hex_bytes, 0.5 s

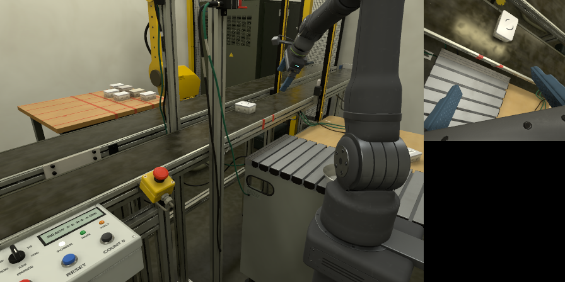R 275 235 1137, -27 84 47, 6 -47 88, 110. Camera 561, 0 41 91, 100 0 0

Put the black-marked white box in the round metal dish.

9ACA5CC509D0823E64000
